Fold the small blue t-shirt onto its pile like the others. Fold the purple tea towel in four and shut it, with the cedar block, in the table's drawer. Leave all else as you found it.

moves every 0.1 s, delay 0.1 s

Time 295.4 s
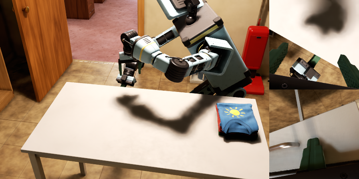C534 R475761624465557426591500458000e523733737 L491710605500600500402500482094e548675557

R504496522501501499518
R507492532501500499500
R510490537502500498517
R512488539505499497500
R512486538507497497521
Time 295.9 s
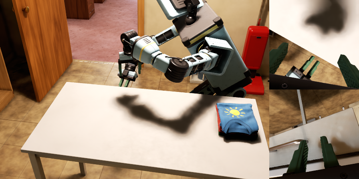C534 R478758637466559427590500457032e523733749 L491710605500600500402500482094e548675557

R512483537508496497500e494479531
R512481537509496496523
R513478537509496496500
R513476535509496496523
R513475534509496496500
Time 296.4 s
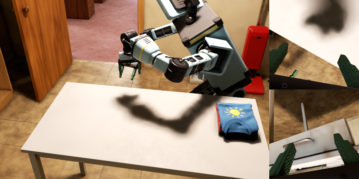C534 R484749657473571435593500462072e521723766 L491710605500600500402500482094e548675557

R512474532509495496513
R510477526508496496500
R508482518506498497500
R504490510
R501497503
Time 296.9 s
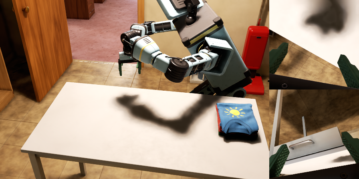C534 R489737672482582445595500468099e520713775 L491710605500600500402500482094e548675557

R500500500500499500500
hold
hold
hold
hold
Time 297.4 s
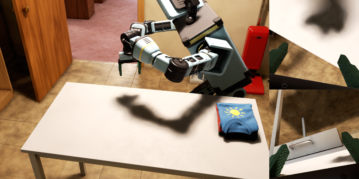C534 R490736673482582445595500469099e520712775 L491710605500600500402500482094e548675557

hold
hold
hold
hold
hold
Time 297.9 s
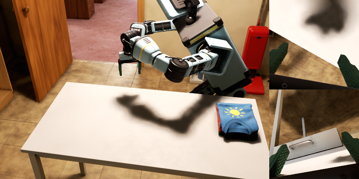C534 R490736673482582445595500469099e520712775 L491710605500600500402500482094e548675557

done
